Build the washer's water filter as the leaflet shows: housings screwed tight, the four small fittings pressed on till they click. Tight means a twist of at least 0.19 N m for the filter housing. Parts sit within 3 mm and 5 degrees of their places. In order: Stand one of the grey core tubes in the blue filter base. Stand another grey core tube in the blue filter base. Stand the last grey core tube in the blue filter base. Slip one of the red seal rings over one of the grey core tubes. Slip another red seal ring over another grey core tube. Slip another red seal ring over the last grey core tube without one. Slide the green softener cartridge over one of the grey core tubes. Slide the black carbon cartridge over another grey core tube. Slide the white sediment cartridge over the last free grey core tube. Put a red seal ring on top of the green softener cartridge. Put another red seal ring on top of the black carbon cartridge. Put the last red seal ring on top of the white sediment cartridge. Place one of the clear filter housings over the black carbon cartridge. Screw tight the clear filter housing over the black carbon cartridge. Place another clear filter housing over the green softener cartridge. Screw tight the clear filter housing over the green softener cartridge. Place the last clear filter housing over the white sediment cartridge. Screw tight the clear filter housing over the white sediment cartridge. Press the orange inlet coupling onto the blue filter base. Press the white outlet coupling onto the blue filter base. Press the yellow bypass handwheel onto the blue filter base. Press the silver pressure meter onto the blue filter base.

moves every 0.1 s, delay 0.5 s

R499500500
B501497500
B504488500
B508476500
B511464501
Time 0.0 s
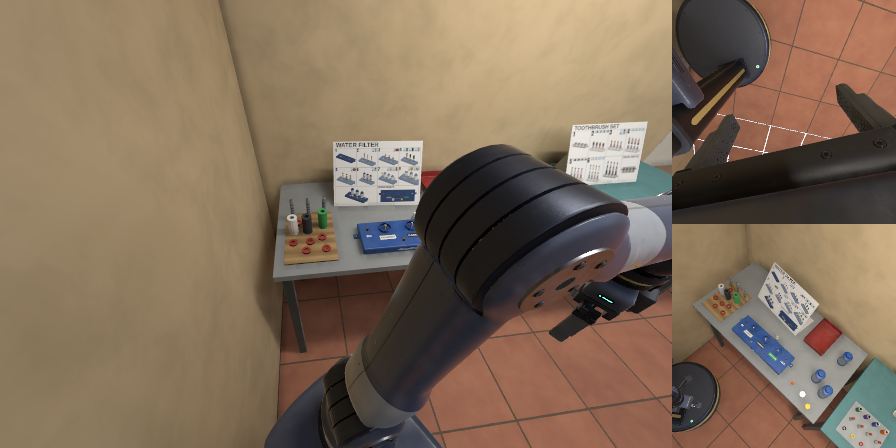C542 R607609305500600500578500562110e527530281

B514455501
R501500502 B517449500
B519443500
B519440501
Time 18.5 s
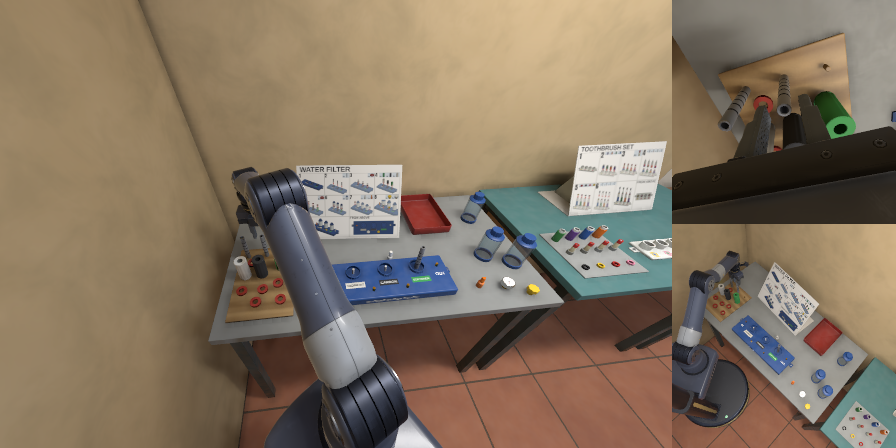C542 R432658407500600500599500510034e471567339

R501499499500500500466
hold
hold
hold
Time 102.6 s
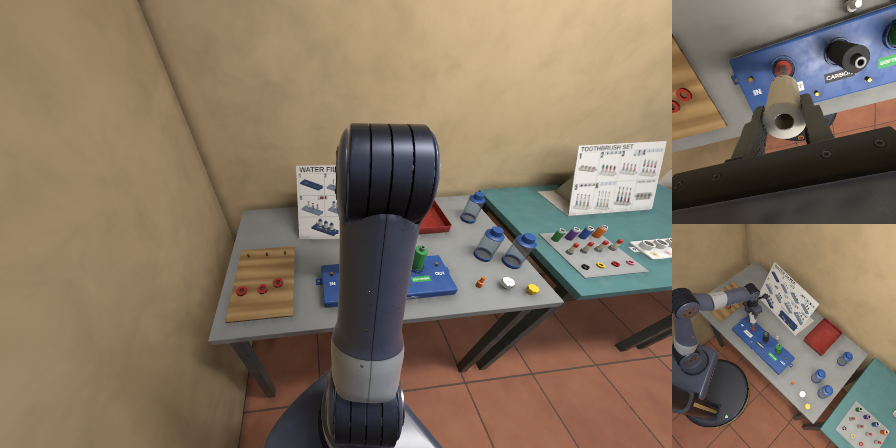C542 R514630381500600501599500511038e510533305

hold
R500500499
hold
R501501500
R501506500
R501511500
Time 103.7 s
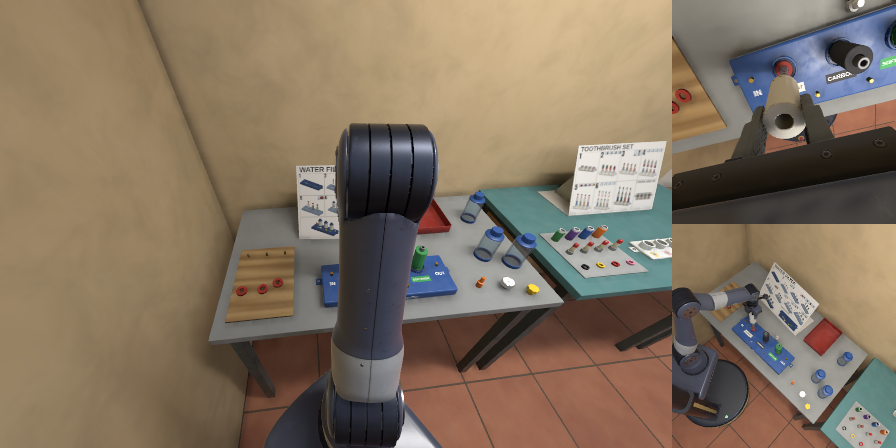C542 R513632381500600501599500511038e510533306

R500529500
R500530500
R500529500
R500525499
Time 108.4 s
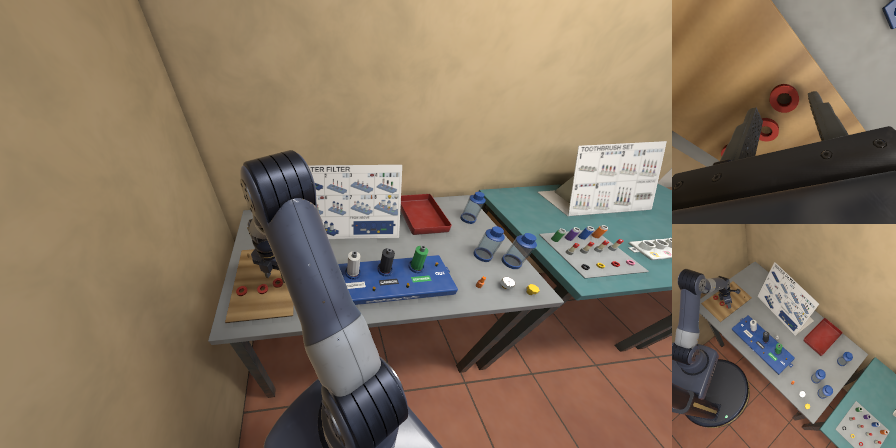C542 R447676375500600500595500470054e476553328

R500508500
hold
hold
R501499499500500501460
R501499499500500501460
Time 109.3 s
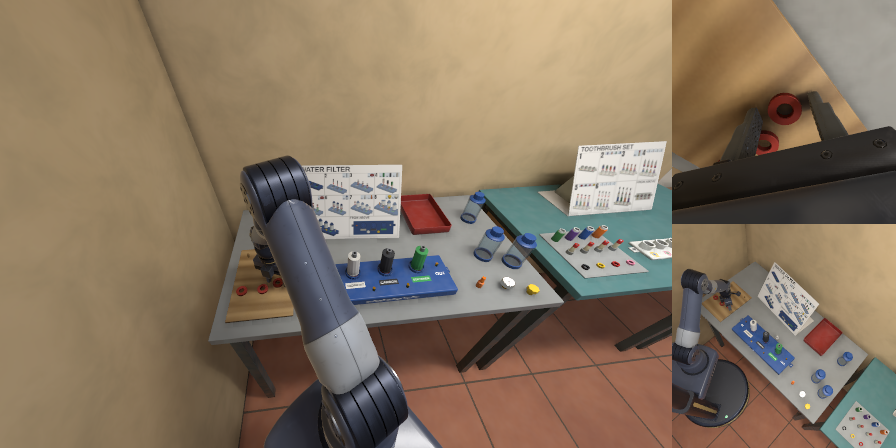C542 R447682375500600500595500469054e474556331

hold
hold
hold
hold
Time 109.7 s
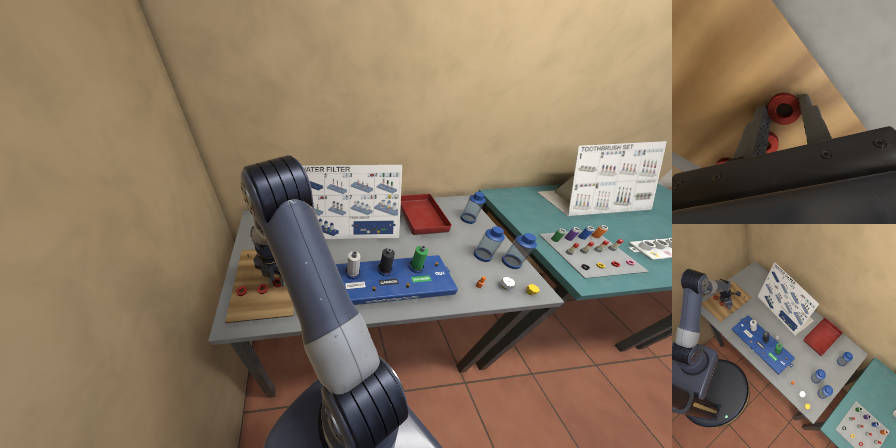C542 R448682375500600500595500469035e474556331

R500499499
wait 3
R501489500
R502477500500499500500
R507465500500497500500
R514459500500496500500
R524458501500496500500
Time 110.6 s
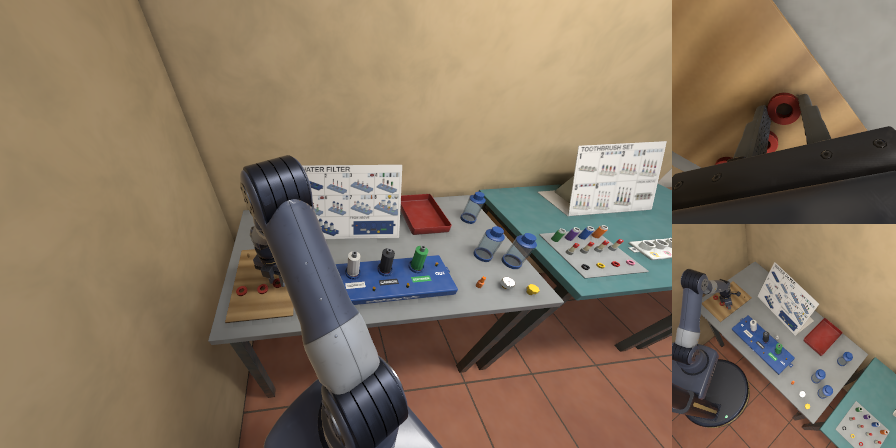C542 R447682375500600500595500469034e474556331

R533462502500496500500
R539466503500496500500
R543471503500496500500
R546476504500495499500
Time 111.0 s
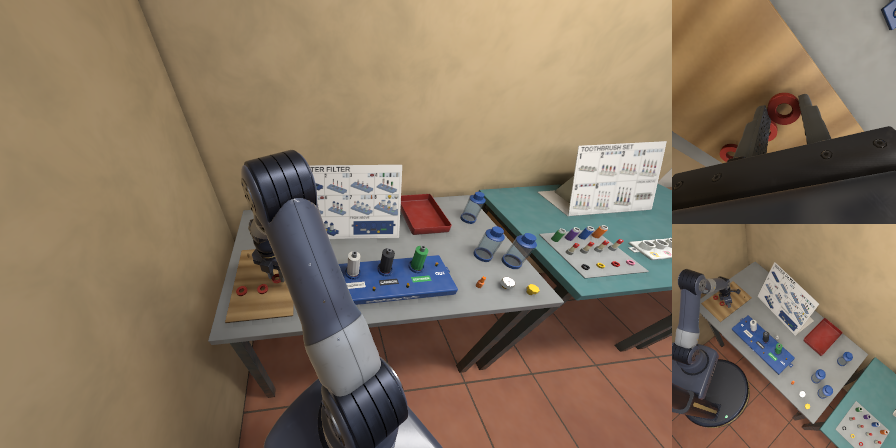C542 R449673375500600500596500471034e478551327

R548480504500495499500
R549484504500496499500
R549486504500496500500
R550488504500496500500
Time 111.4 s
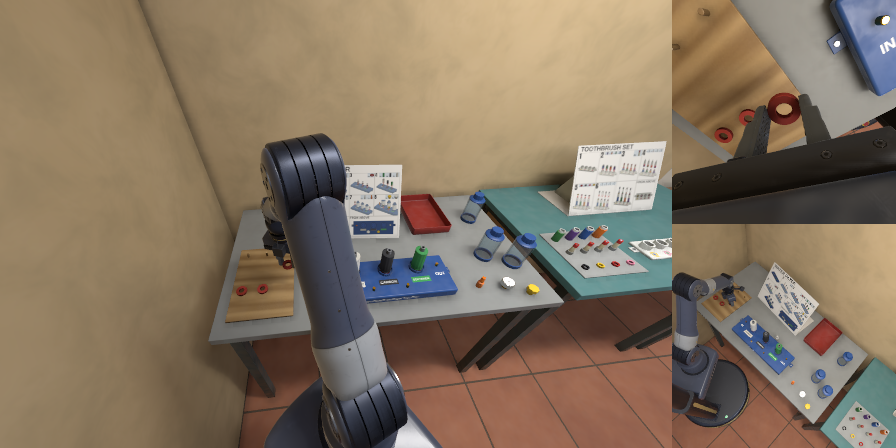C542 R462656376499600501597501477034e489541318

R550489504500496499500
R551491505500495499500
R551493505500495499500
R552494504500496499500
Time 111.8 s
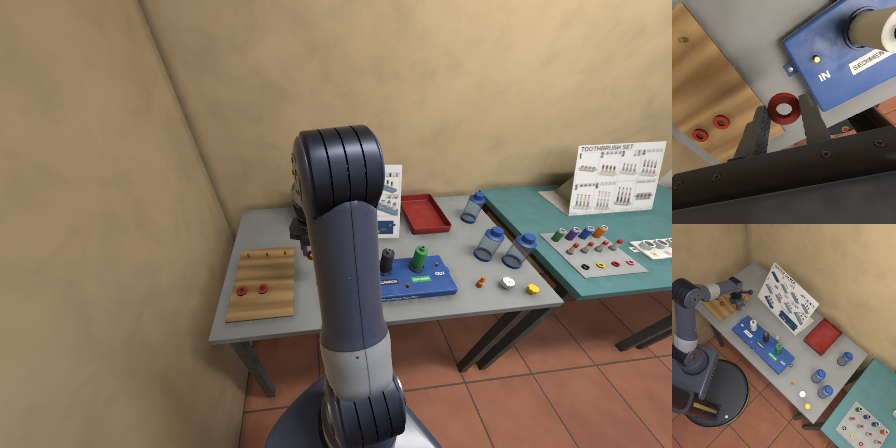C542 R482647377500600501599501484034e499537312

R551495504500496500500
R551497505500496500500
R552498505500496499500
R551500504500496499500
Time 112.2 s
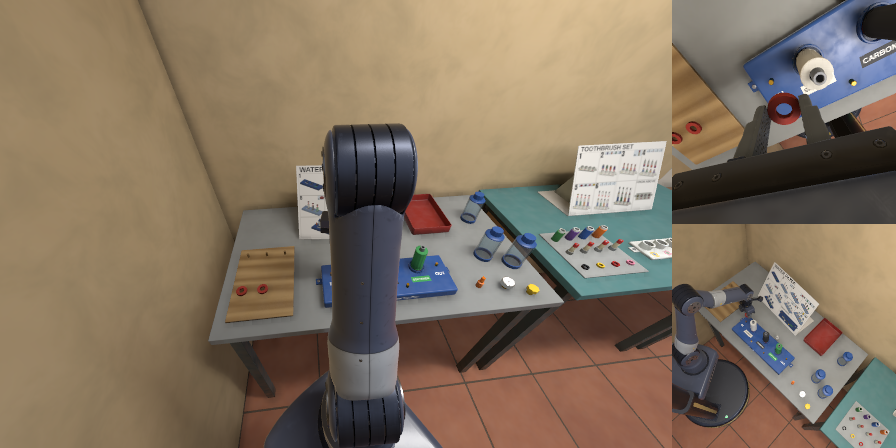C542 R505643379499600500600501491034e507535310

R550500504500495499500
R551502505500495499500
R551503505500496500500
R548505504500496500500
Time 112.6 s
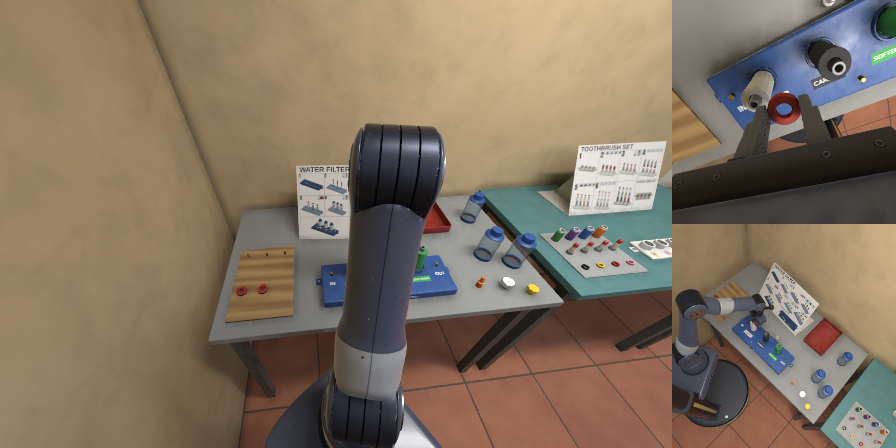C542 R527640381499600500600501497034e515536311

R543507504500496499500
R532508503
R520508501500498499500
R509505500
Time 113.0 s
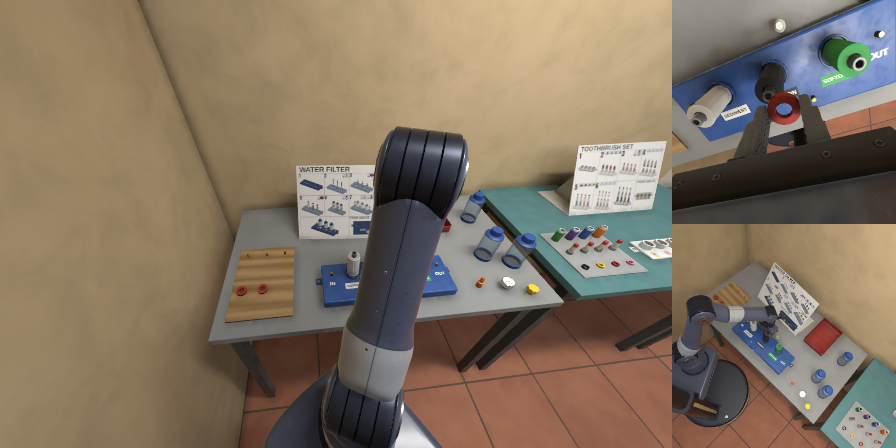C542 R550641383500600500600500504034e524539315

R502501500501500500500
hold
hold
hold
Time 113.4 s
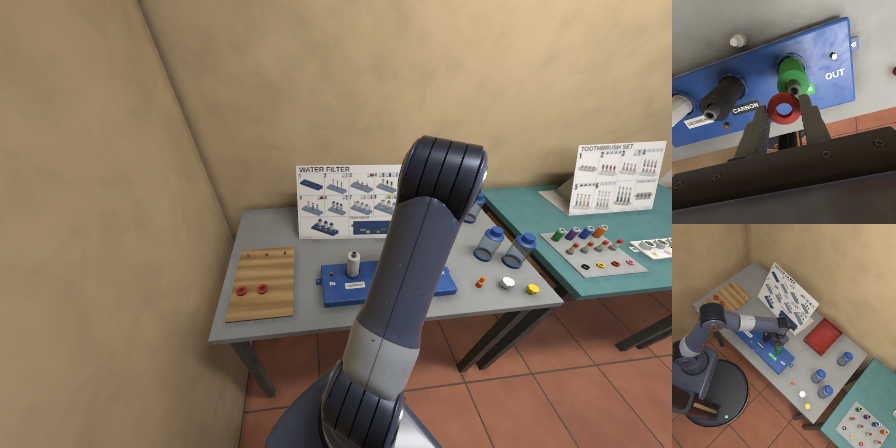C542 R569644385500600500600501509034e533544320

hold
hold
R498499500
hold
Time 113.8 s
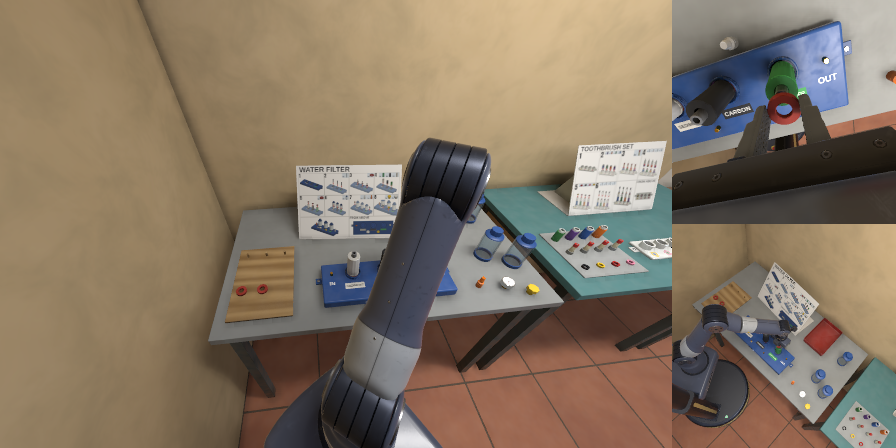C542 R571645385500600500599500510034e534545321

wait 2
R500505502499500500500
R500510504
R499511503
R499509501
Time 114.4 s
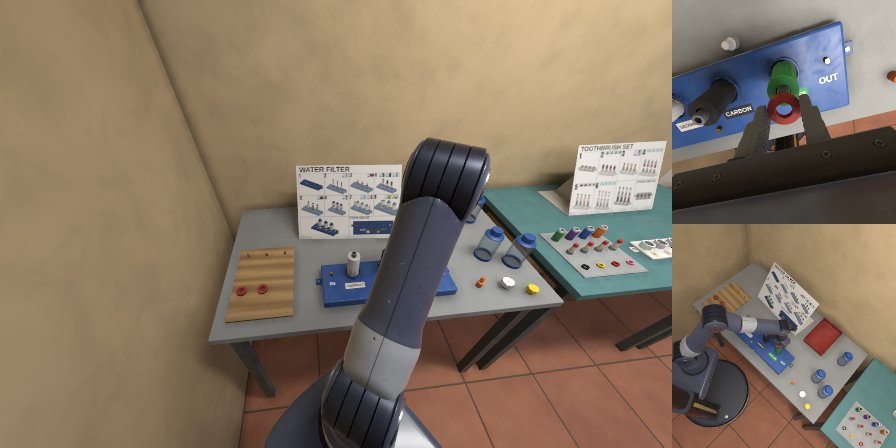C542 R571645385500600500599500510034e534545321

R499509500
R500510499
R500507499
hold
hold
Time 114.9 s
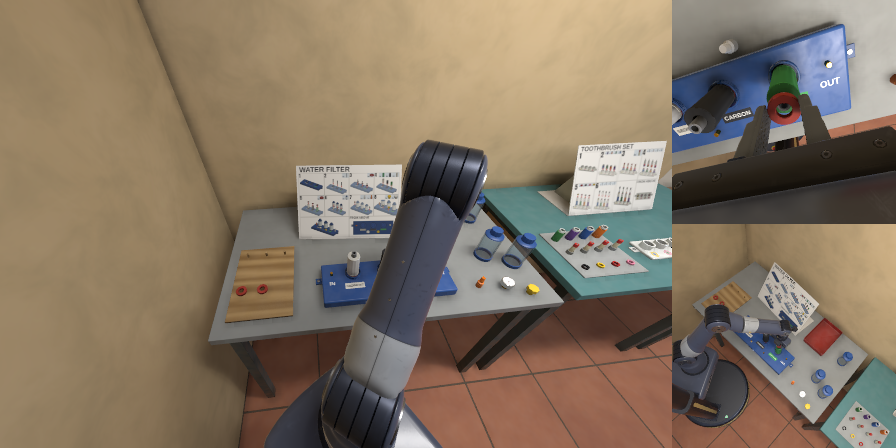C542 R571648386500600499599500510034e535546323

hold
R499499499500500500514
R499499499500500500512
hold
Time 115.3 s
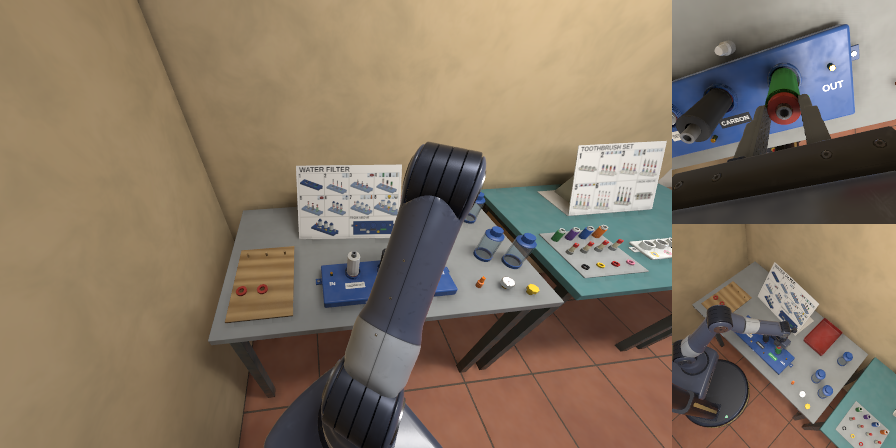C542 R571652386500600499599500510034e536548325

R500500500
hold
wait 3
R500494499
R499484499
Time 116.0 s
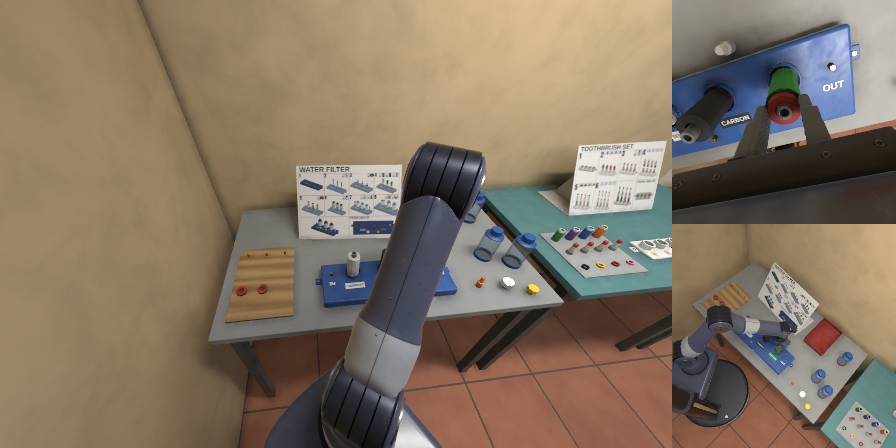C542 R571652386500600499599500510035e536548325

R494476499500500500508
R484474498
R471477496
R458483493
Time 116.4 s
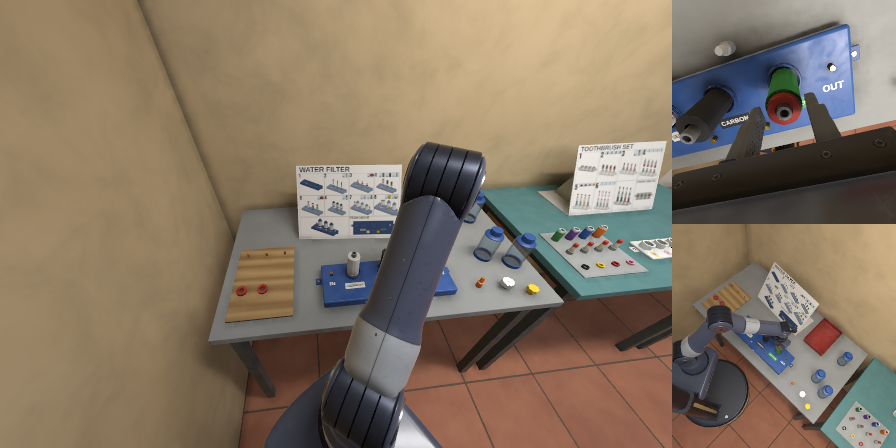C542 R571652386500600499599500510046e536548325

R451489492
R449495492
R448499492500500500500
R448501492
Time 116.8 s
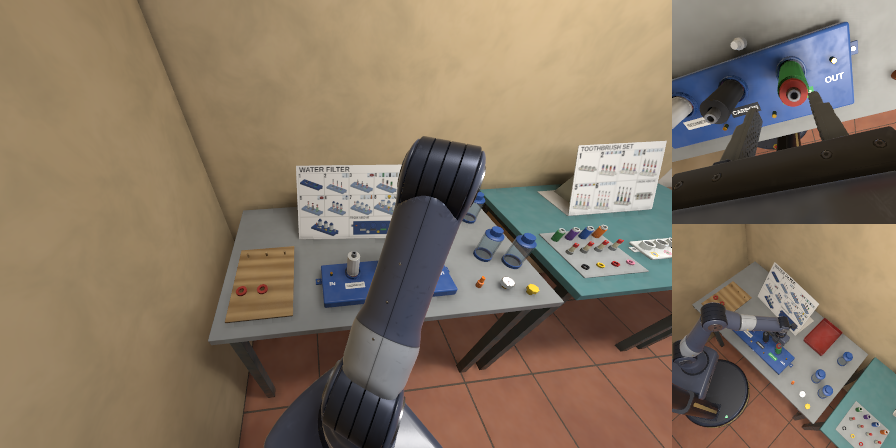C542 R566642386500600499599500510054e532544321

R448502493
R448504492
R448505492
R449506492
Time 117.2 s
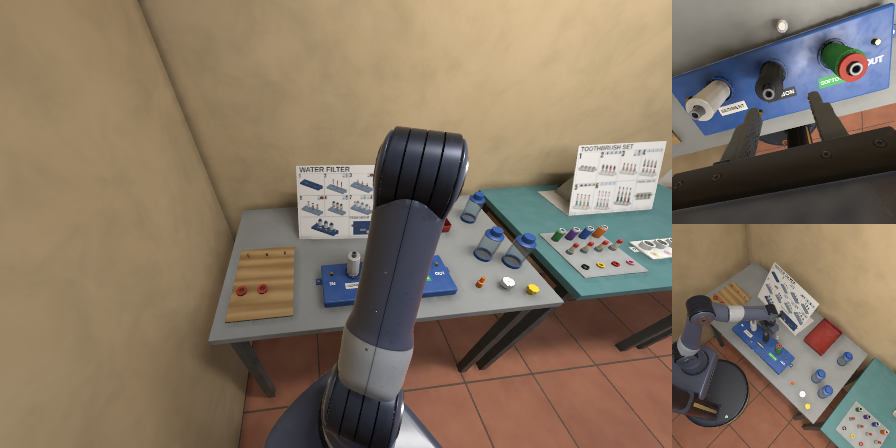C542 R544638383500600499599500510054e522538314

R450507493
R449509493
R449510493
R450511493
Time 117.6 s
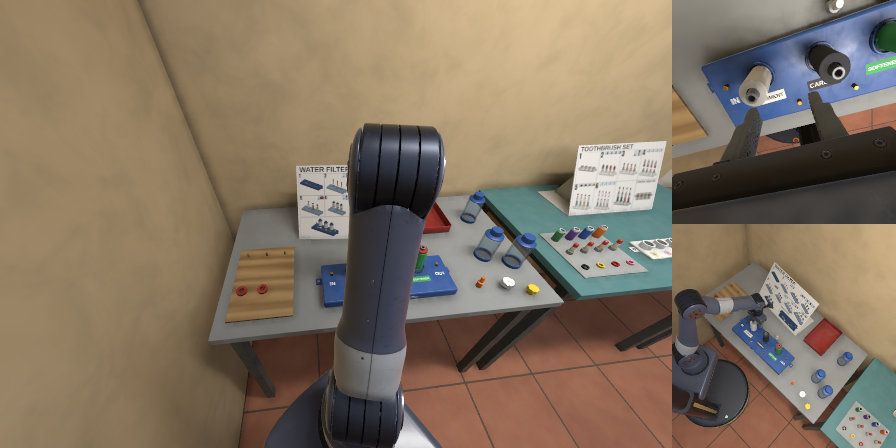C542 R521640380500600500599500510054e514535310

R451512493
R451513493
R451514493
R451515493
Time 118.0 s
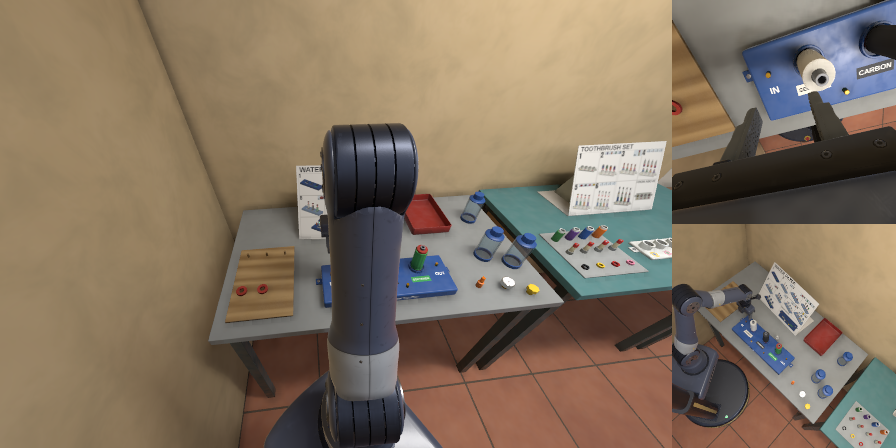C542 R499644377500600500599500510054e506535309

R451517493
R452519493500500500500
R454521494
R455523494
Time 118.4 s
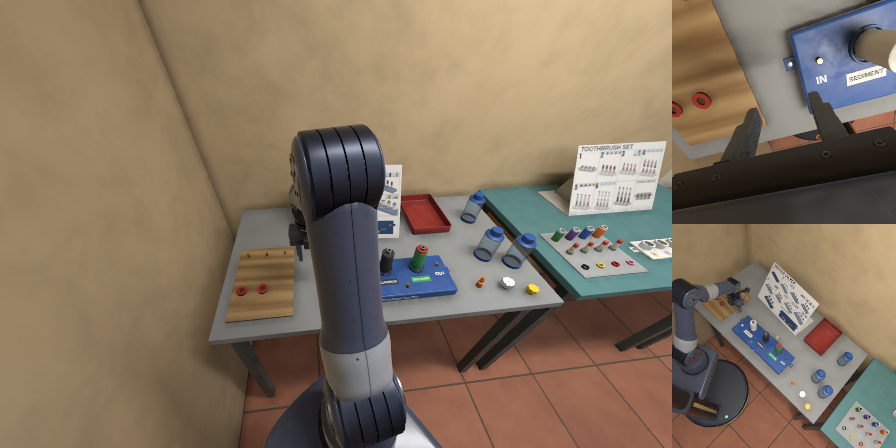C542 R477649374500600499599500510054e498536311

R459527495
R465530495
R475529496
R486524498
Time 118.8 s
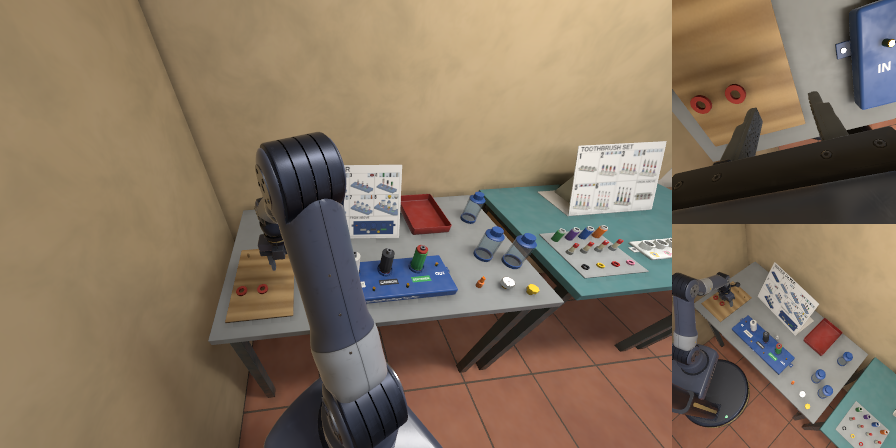C542 R455657371501600500599499510054e487541316

R495515499501500501500
R499506499
hold
hold
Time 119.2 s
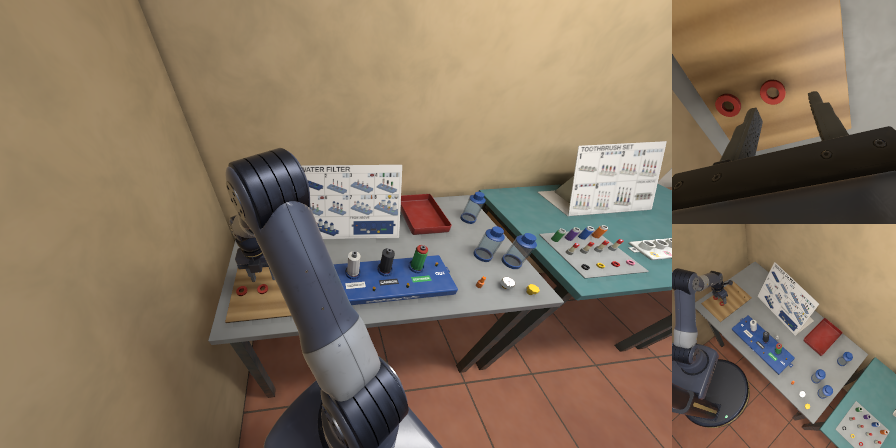C542 R438670369501600499599499510054e474549321

hold
hold
R502499500
hold
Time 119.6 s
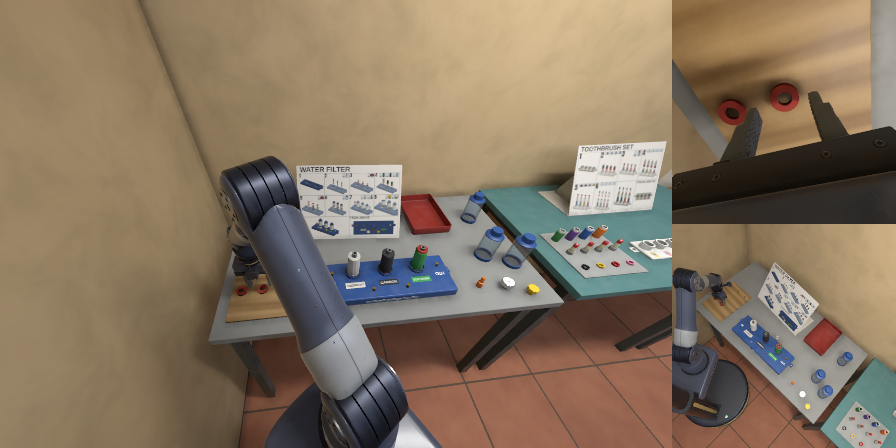C542 R435675368500600500599500510054e470553324

R502499500
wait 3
R500507499
R500514499
R500516499
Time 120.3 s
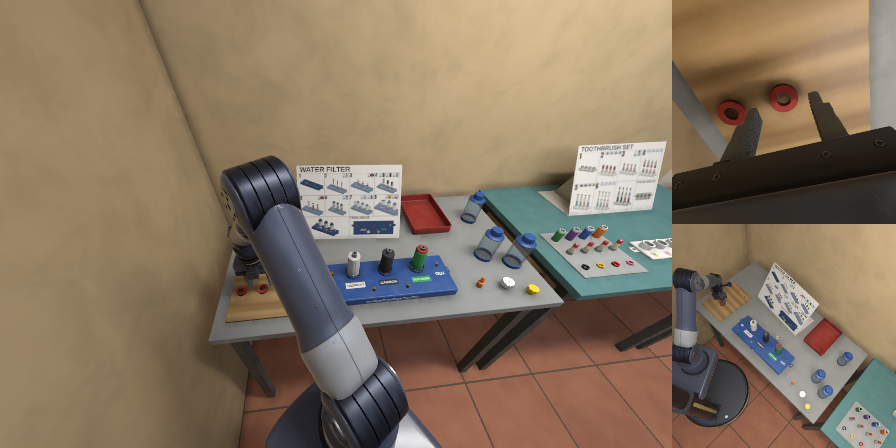C542 R436675368500600500599500510054e470553324

R500513500
R501507500
hold
hold
R501499499500500500460
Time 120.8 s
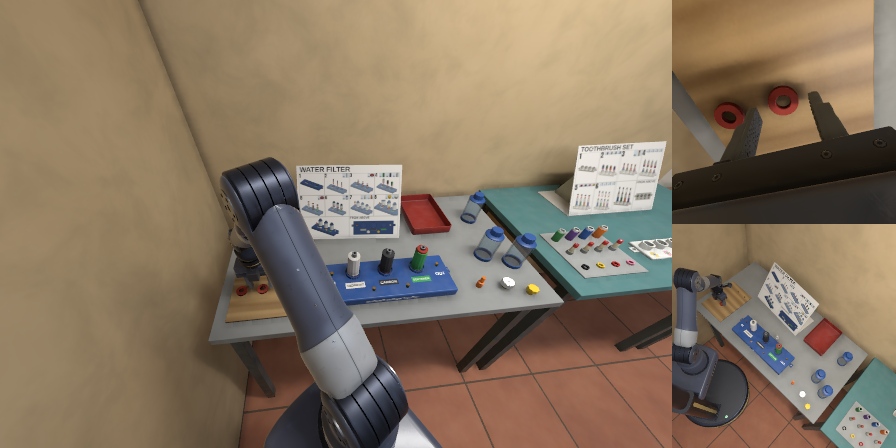C542 R436679368500600500599500510054e469555326

R500499499500500500460
R500500499500500500460
R501500500500500500460
hold
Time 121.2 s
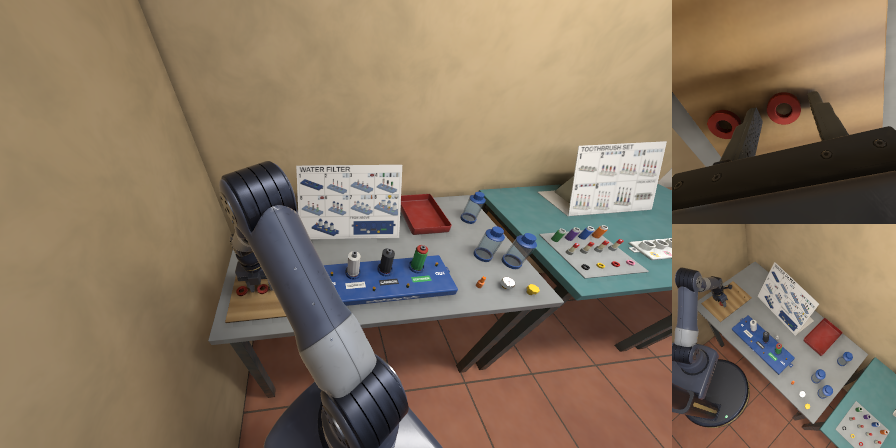C542 R436682368500600500599500510054e468557327

hold
hold
hold
R501488500
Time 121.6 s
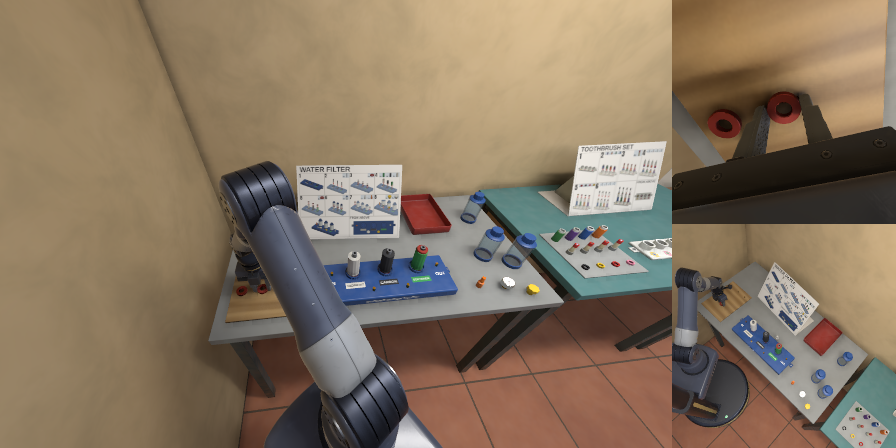C542 R435682368500600500599500510035e468557327

R501475500
R505463500
R511456500
R523457502
R535462505
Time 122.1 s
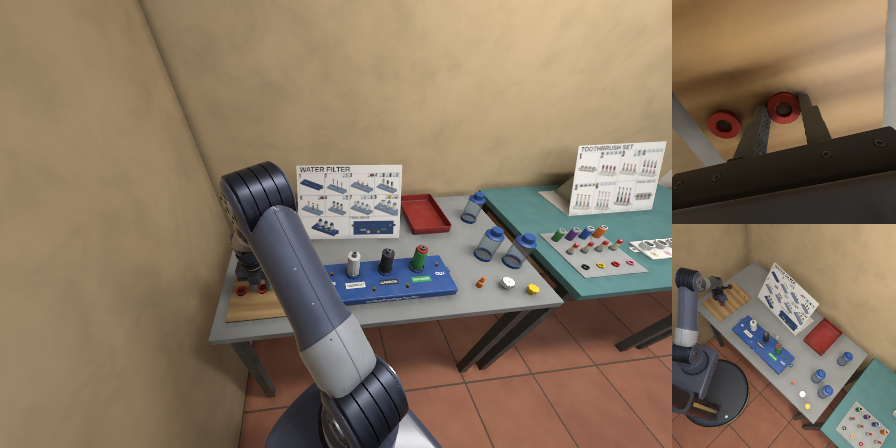C542 R436682368500600500599500510035e468557327

R544469506
R548474506
R550480506
R552483507
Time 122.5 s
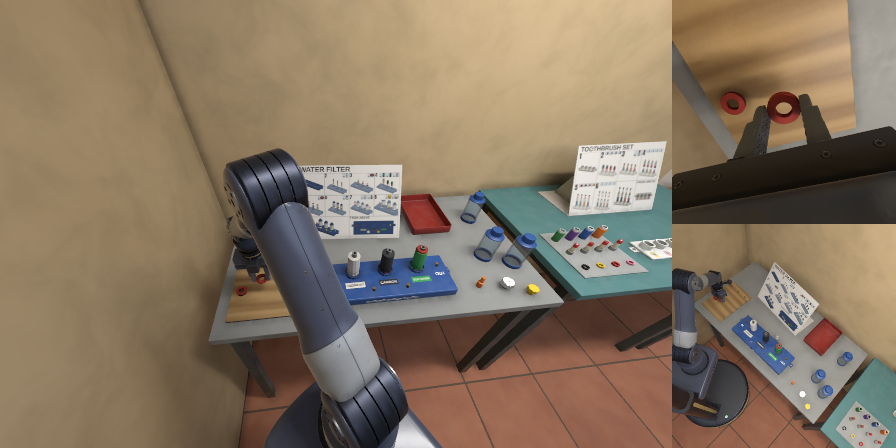C542 R439665369500600500599500511035e474549321

R552485507
R553487507
R554489507
R553491507
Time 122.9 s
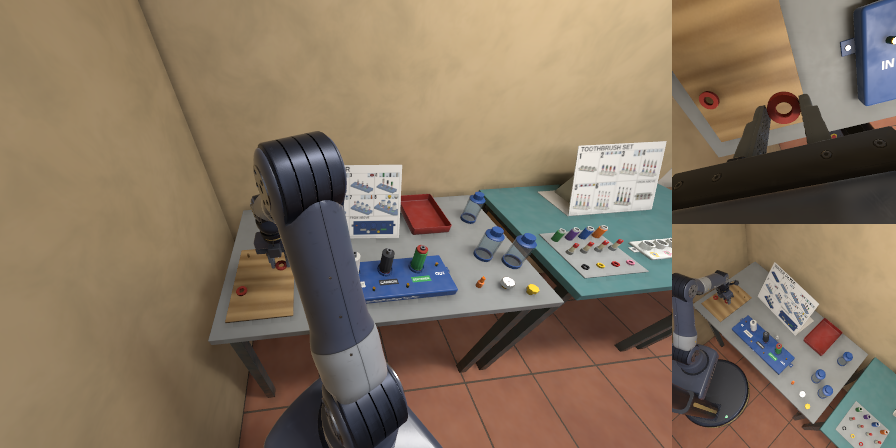C542 R458652371500600500599500510035e487540314

R553493507
R554494507
R554495507500500500500
R554496508
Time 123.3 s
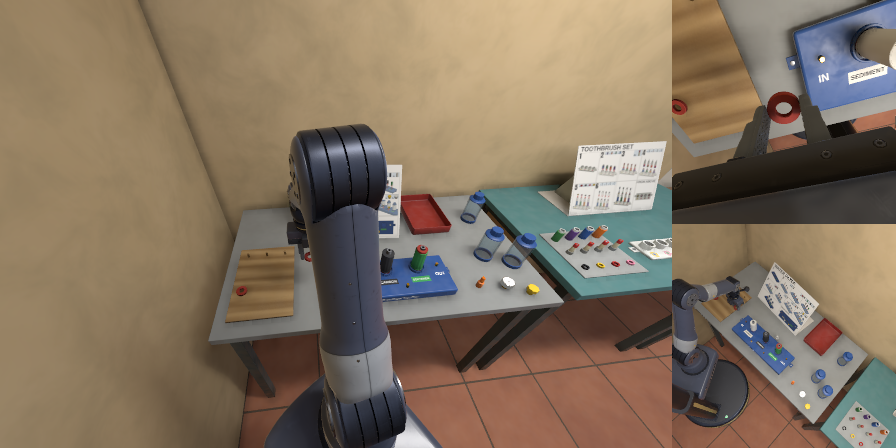C542 R481646374500600500599500510035e498536310

R554497508
R554499508
R552502507
R548504507
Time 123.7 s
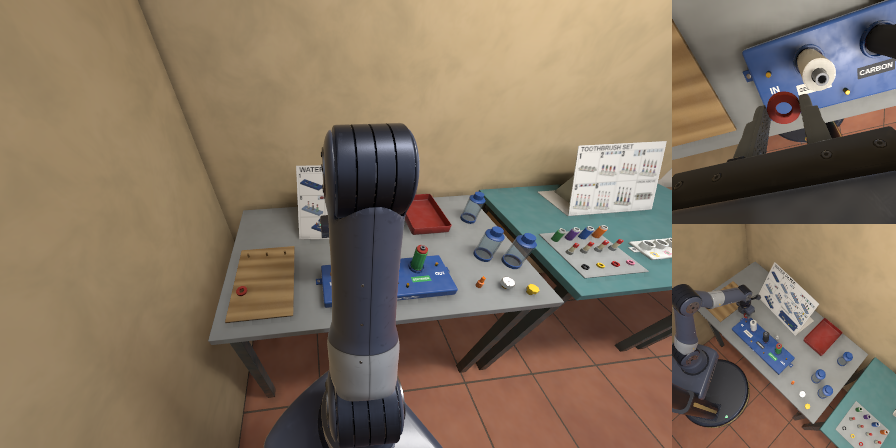C542 R505643377500600500599500510035e506535309

R536507505
R522508503
R510505502
hold
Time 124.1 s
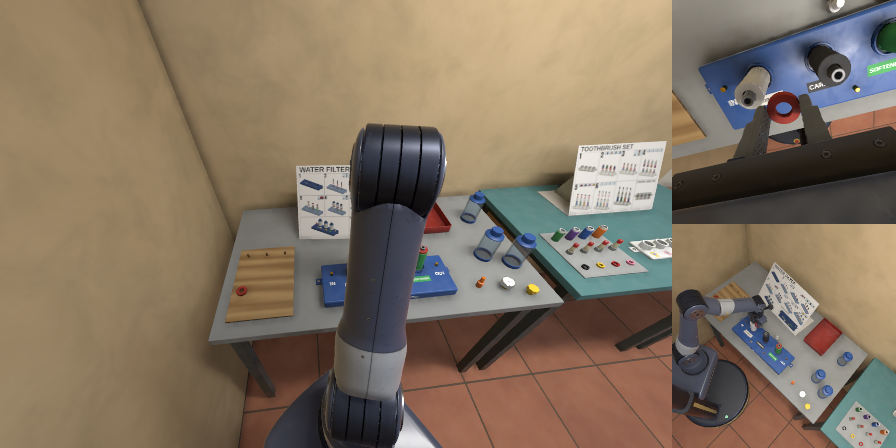C542 R528642380499600500599501510035e514536311

R500500500
hold
hold
hold
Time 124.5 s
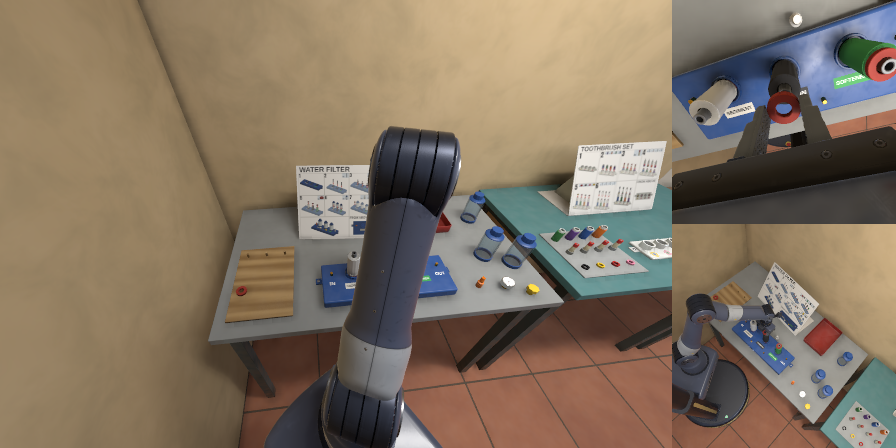C542 R542645382500600500599500510035e521538315

R499500499
R498500499
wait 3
R500504501
R500509502
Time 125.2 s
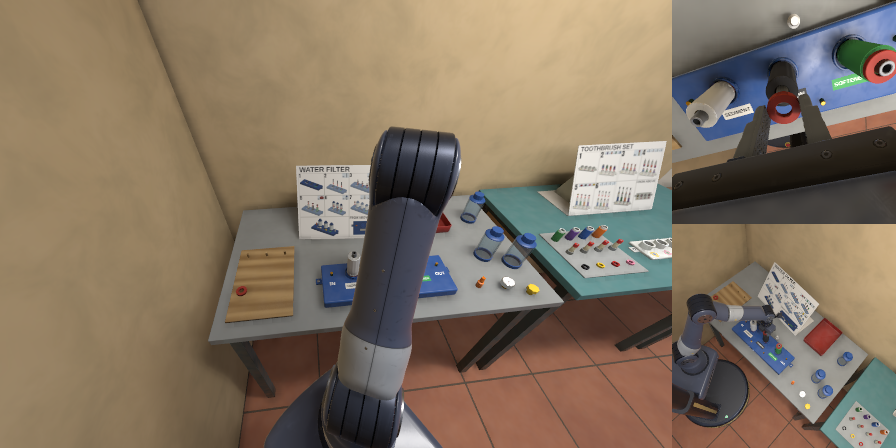C542 R542645382500600500599500510035e521539316

R500510502
R500509501501499499500
R500509500
R500509499500500500500
R500506499
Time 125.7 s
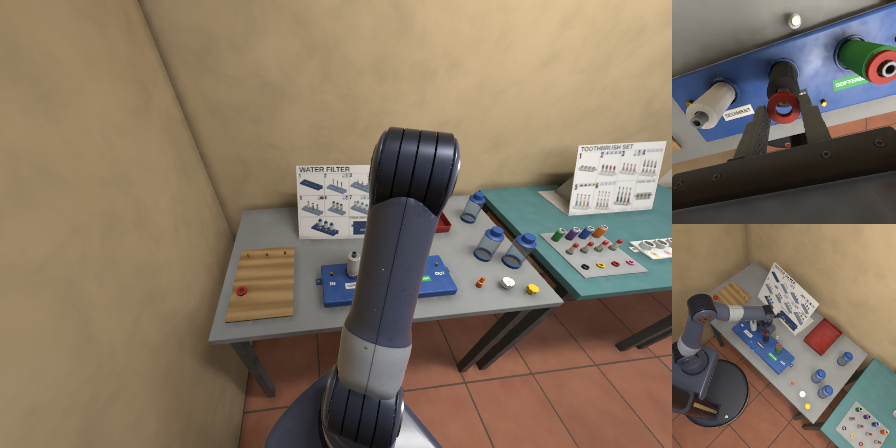C542 R542647383500600500599500510035e521539316

hold
hold
hold
R500500500500500500514
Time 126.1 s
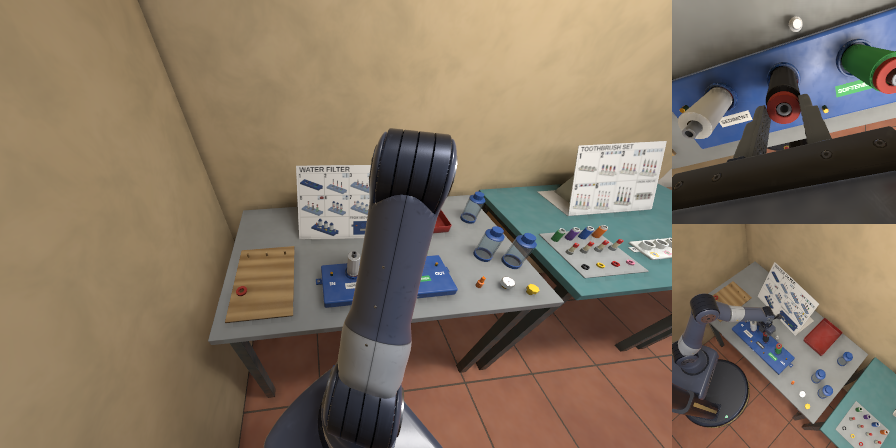C542 R542651383501600501599499511035e522540319

R500500500500500500512
hold
hold
R499494499
R499483499
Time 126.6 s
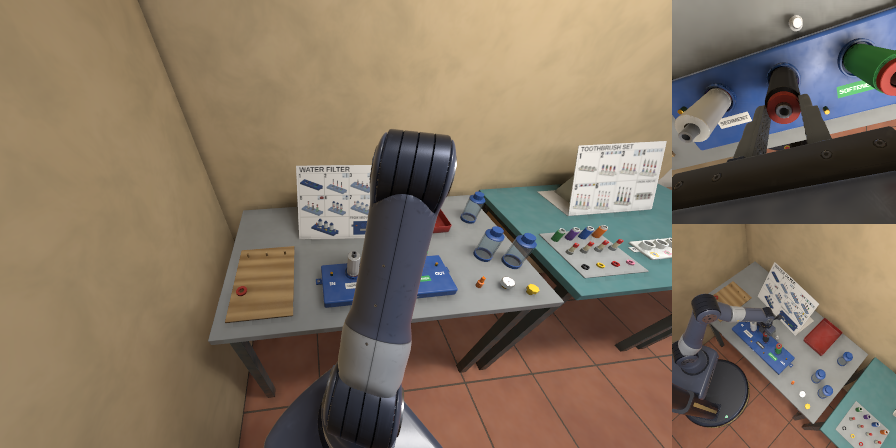C542 R542652383501600500599499511035e522541320

R494476498500500500507
R484474497
R470477496
R458483494
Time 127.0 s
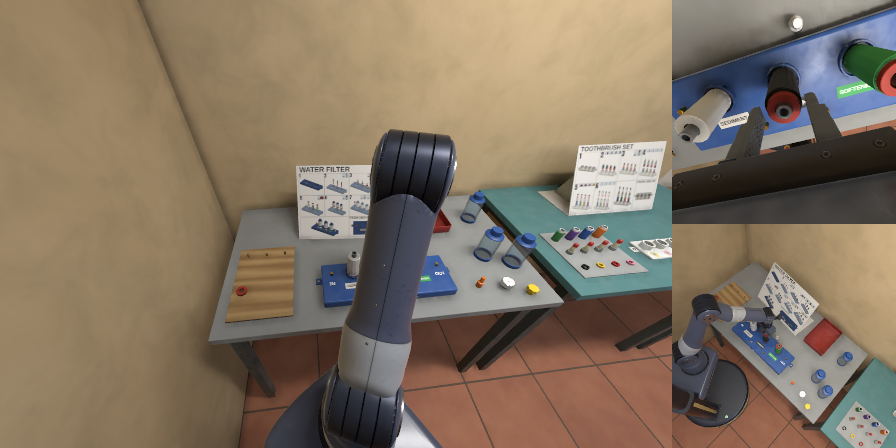C542 R542652383500600500599500511047e522541320

R450490492
R448496492
R448500492
R448502492
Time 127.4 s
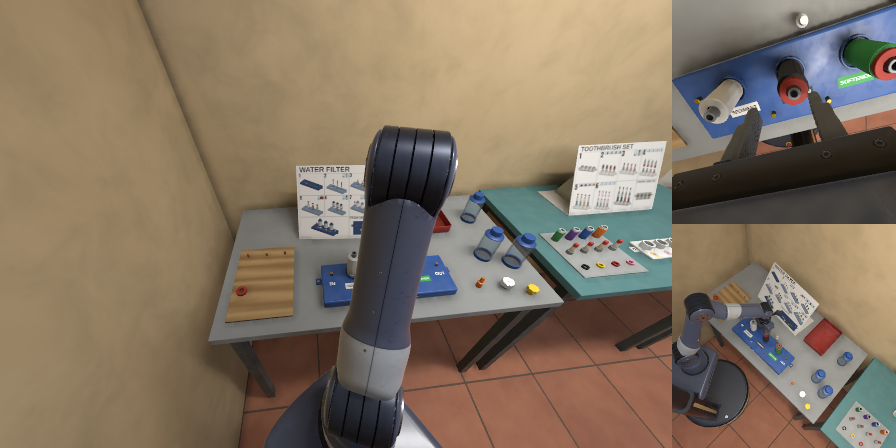C542 R537642382501600500599499511054e519538315

R449504492
R449506493
R449507493
R449509492
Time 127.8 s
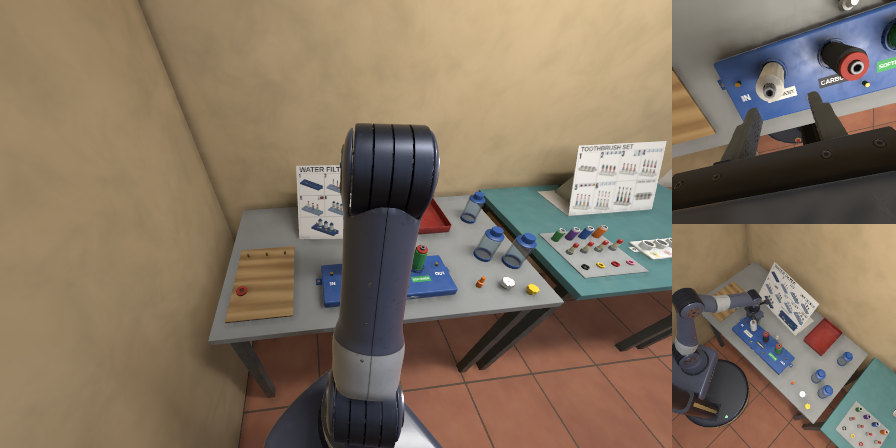C542 R515638380501600500599499511054e512535309

R449510492
R450511493
R450512493
R450513493
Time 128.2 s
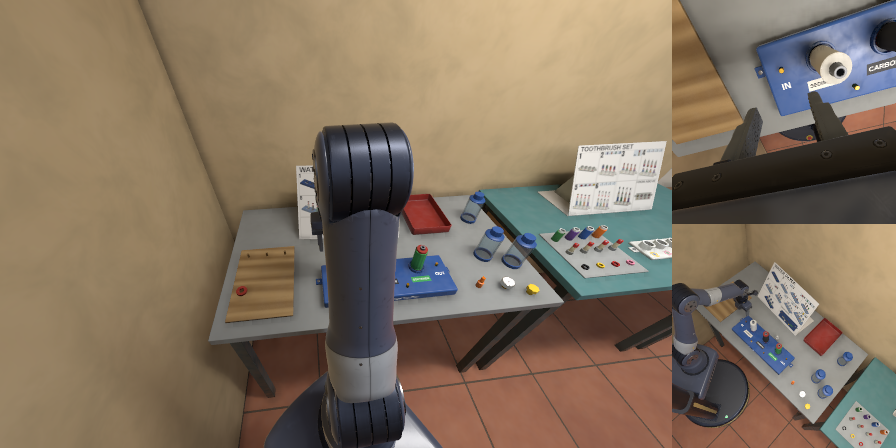C542 R493641377501600500599499511054e504534307

R451514493
R451516493
R451518493
R453519494
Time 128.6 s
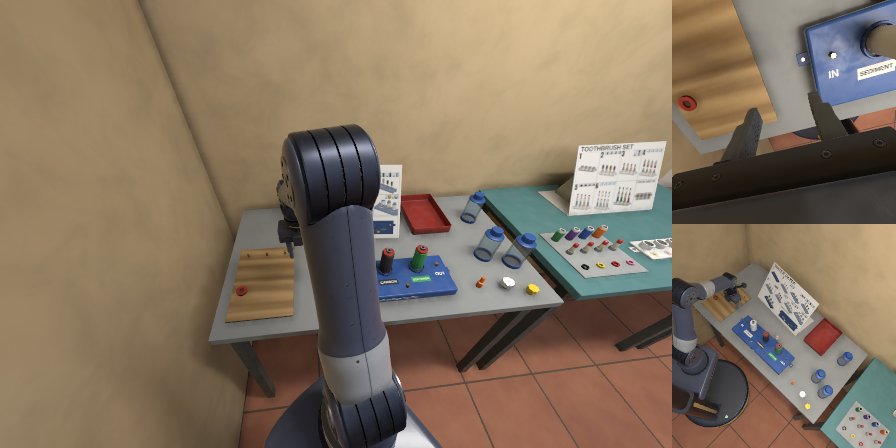C542 R470645373501600500599499511054e496536309

R454522494
R456525493
R459528494
R465531495
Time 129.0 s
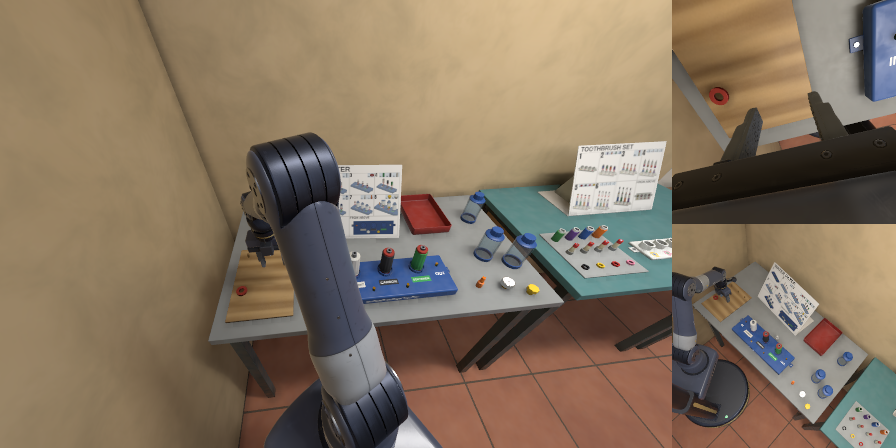C542 R448652370501600500599499511054e485540314

R475530496
R487524498
R496515500
hold
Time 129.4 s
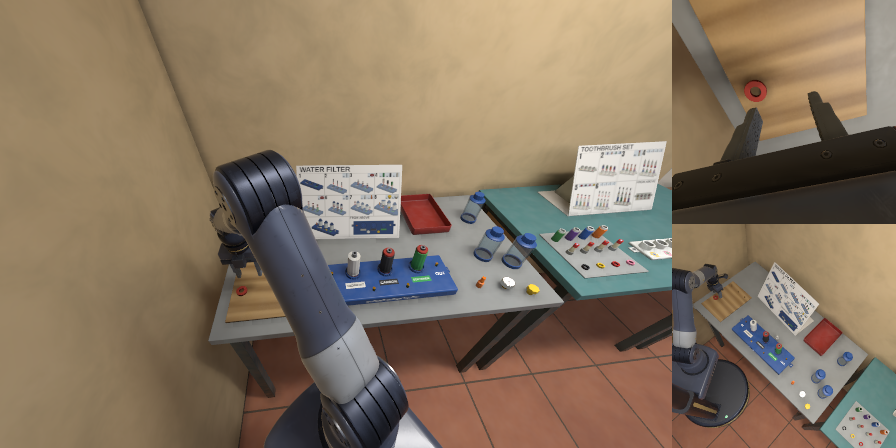C542 R427663368501600500599499511054e472548318

R501500499
hold
hold
hold
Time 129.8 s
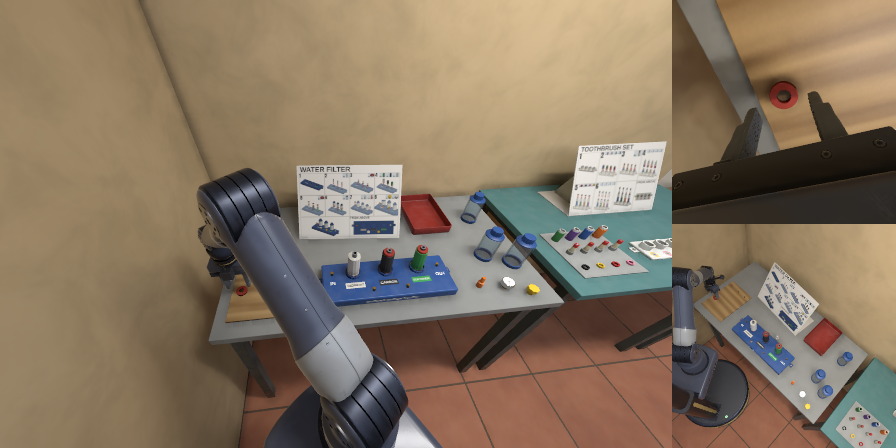C542 R418675366501600500599500511054e462557322

hold
R502499500
R503499500
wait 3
R500506500
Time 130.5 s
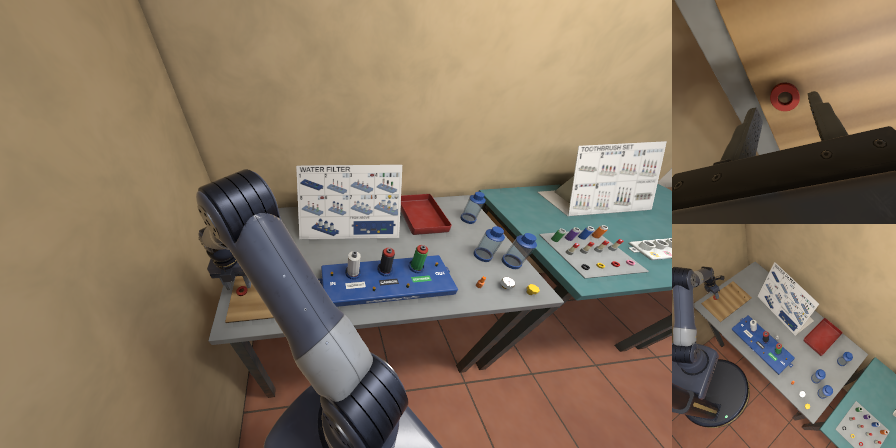C542 R418675366500600500599500511054e461558323

R500514500
R500516499
R501513499
hold
R501502500
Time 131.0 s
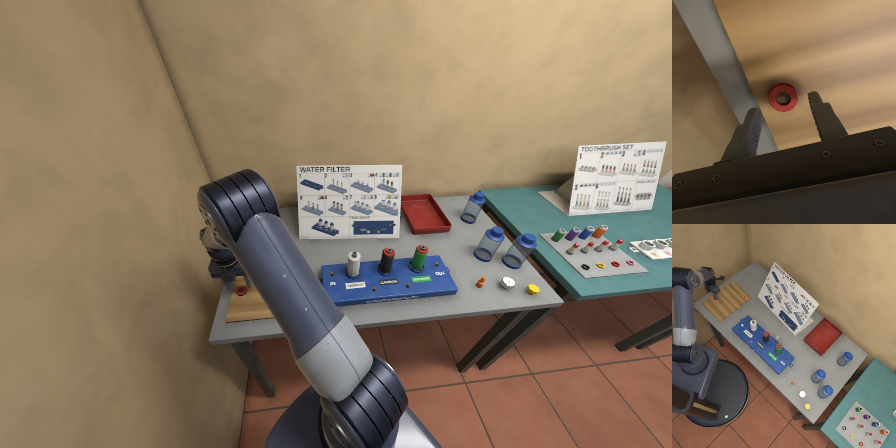C542 R418675366500600500599500511054e461558323

hold
R501499500500500500460
R501498499500500500460
R501499499500500500460
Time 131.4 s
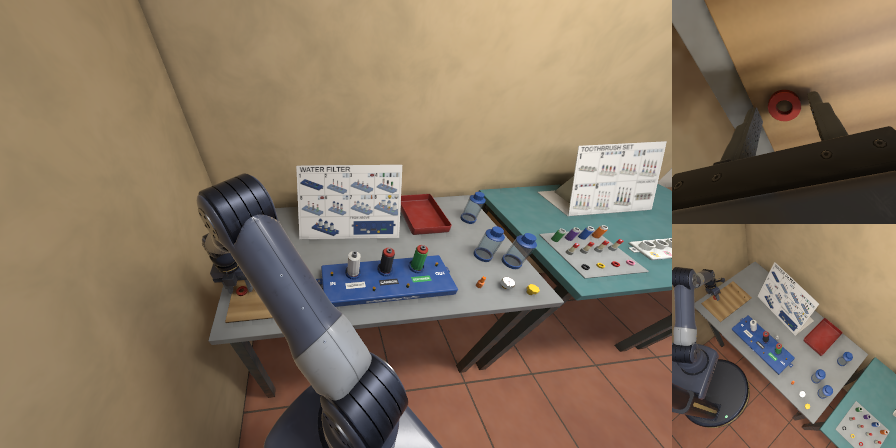C542 R418682366500600500599500511054e459562325

R501499500500500500460
R501499500
hold
hold
